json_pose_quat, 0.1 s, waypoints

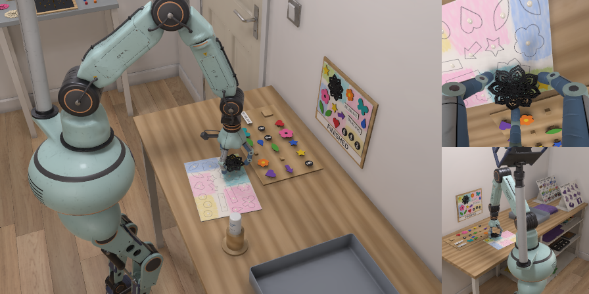R 349 -266 847, 0 0 -100, 94 35 1, 82, tips 0 -50 147, 42 25 147, -42 25 147. Base. Camera -451 -1208 1968, 47 59 -65, 78 -63 -1
{"arm": {"position": [0.349, -0.266, 0.847], "rotation": [0.001, 0.571, 0.821, 0.003], "gripper": 0.082, "thumb": [0.000, -0.050, 0.147], "index": [0.042, 0.025, 0.147], "middle": [-0.042, 0.025, 0.147]}, "base": [0.000, 0.000, 0.000]}

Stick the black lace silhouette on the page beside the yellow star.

{"arm": {"position": [0.344, -0.268, 0.833], "rotation": [0.000, 0.570, 0.821, 0.000], "gripper": 0.067, "thumb": [0.000, -0.047, 0.147], "index": [0.040, 0.023, 0.147], "middle": [-0.040, 0.023, 0.147]}}
